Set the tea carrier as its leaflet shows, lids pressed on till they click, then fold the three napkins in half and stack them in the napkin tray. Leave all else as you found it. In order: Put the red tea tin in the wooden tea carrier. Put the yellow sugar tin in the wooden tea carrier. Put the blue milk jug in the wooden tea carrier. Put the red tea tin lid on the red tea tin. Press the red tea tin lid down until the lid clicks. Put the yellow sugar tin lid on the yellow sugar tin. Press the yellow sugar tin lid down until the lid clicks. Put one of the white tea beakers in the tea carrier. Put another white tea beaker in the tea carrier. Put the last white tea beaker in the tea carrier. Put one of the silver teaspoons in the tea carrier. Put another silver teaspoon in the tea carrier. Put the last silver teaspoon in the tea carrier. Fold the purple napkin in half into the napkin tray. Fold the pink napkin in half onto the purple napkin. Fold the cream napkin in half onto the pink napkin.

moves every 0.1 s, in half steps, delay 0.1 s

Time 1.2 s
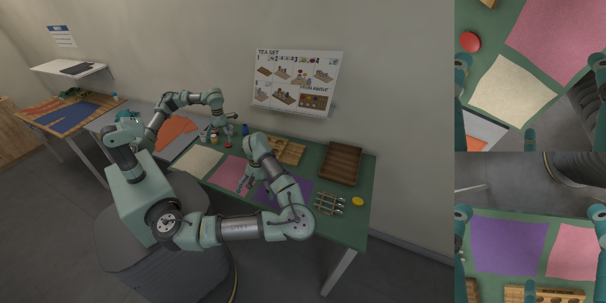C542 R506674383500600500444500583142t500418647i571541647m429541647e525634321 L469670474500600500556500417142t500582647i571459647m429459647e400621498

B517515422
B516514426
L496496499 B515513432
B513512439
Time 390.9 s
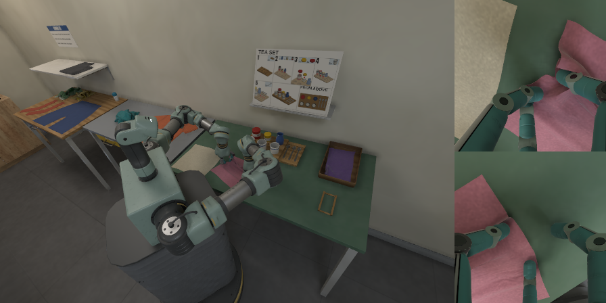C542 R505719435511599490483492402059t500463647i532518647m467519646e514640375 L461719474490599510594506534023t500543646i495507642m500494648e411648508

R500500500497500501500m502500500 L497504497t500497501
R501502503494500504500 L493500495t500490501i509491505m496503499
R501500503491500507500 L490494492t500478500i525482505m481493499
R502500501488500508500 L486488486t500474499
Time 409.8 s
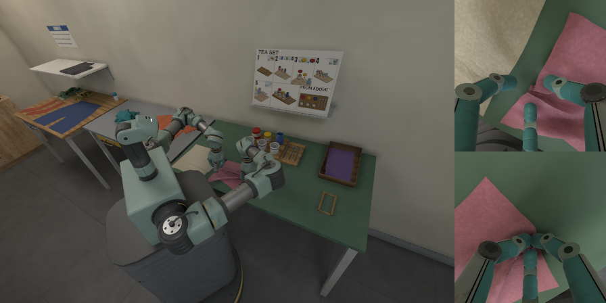C542 R501719434506600494478496403005t500493647i506506648m486508645e516642373 L451716462486599508589509545039t500527647i523486646m476486646e412650507

hold
hold
R498506493
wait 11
L500498496498500499500t500502500i502499500m498499500
L500500494499500497500t500504500i503498500m497498500
L500504494499500497500t500503500
L500508494
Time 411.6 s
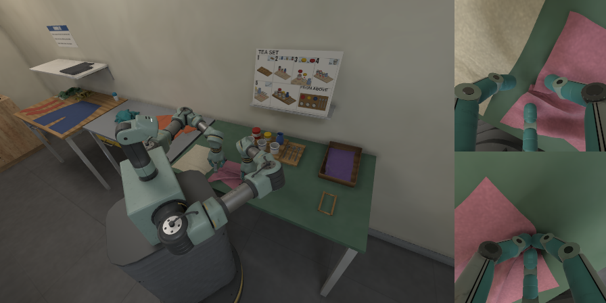C542 R501719434506600494478496403005t500493647i506506648m487508645e516642372 L451716461486599507589509545042t500529647i525486646m475486646e411651507

L500508494
L500510496
L499508497
L499508497
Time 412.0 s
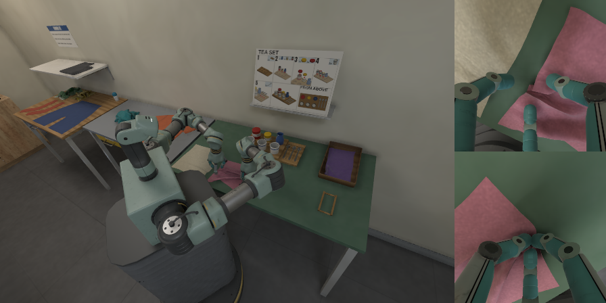C542 R501719434506600494478496403005t500493647i506506648m487508645e516642372 L451718461487599507589508544046t500531647i526485646m473485646e412652507

L499504497
L499502497t500503500i502499500m498499500
R498504495
L496502499t500506500i504498500m496498500
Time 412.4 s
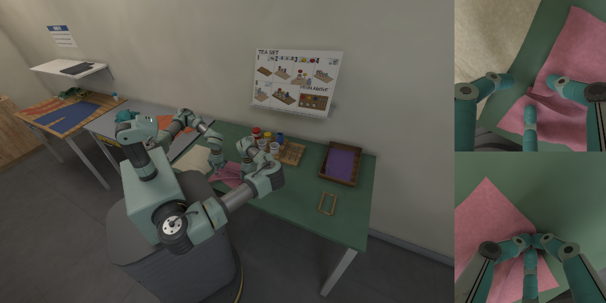C542 R501719434506600494478496403005t500493647i506506648m487508645e516642372 L451719461488599507589508544047t500531646i527484646m473484646e411653507

R498502495 L496500500t500507500m496498500
R498498495 Lt500509501i504498501m495497501
R498496495 L497500501t500510501i503498500m494496500
R498494495 L497500501t500511501i504498500m493495500
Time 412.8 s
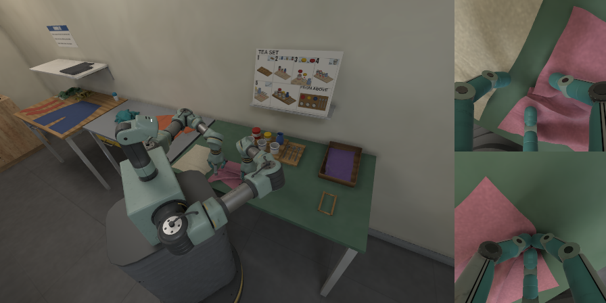C542 R501719434506600494478495403004t500493647i506506648m487508645e516642373 L451719461488599507589508544054t500535646i531482647m470483646e411653507

R497490497 L497500501t500512501i504498500m492494500
R499488497 L497500501t500512501i504498500m492495500
R498486499 L497500501t500512501i503498500m493495500
R498486499 L497500501t500513501i504497500m492495500
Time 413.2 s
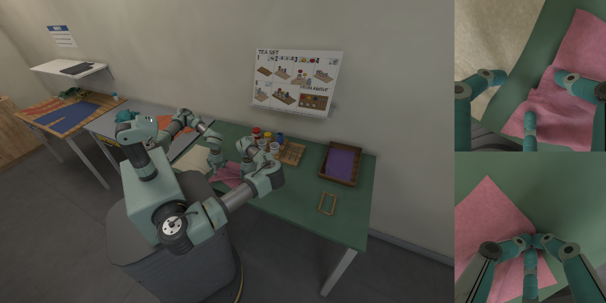C542 R500718434506600494478495403004t500494647i506506648m487508644e516641373 L451719461488599507589508544069t500542646i535480647m462478646e410652508

R498486499 L497500503t500512501m494496501
R498488499 Lt500513501i505497500m494497501
R498488499 L497500503
R498488499 Lt500512500i505498500m495497500
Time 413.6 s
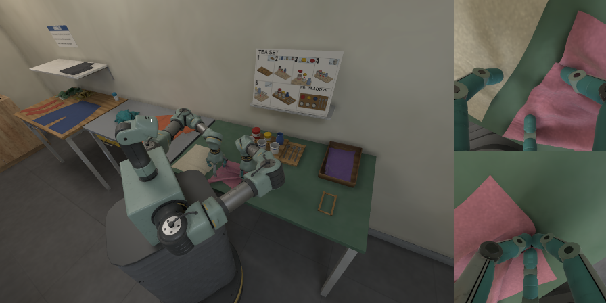C542 R500716434506600494478495403004t500494647i506506648m487508644e515640373 L450719462488599507589508544082t500550646i540477647m456475647e409652508

R499486497 L497502501t500510500
R499486497 L496502500t500510500i504498500m494496500
R499488497
R498490499 L495502502t500509499i498501500m497498500
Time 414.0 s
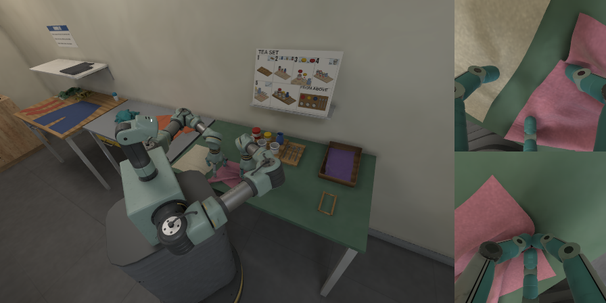C542 R500714434506600494478495403004t500494647i506506648m487508644e515638373 L450719462488599507589508544092t500556647i544475647m453473647e409652508

R498490499 Lt500504500i498501500m500499500
R498490499 L497500503t500501500i503498500m500499500
R499492497 Lt500497500i506496500m500499500
R499494497 L495500502t500499500i508495500m498499500
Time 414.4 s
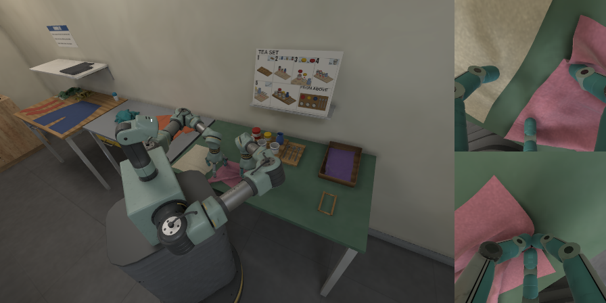C542 R500713434506600494478495403004t500494647i506506648m487508644e515637373 L450719463488599507589508544097t500560646i545474647m450471647e408652508

R499494497 Lt500501500m497498500
L494500500
hold
hold
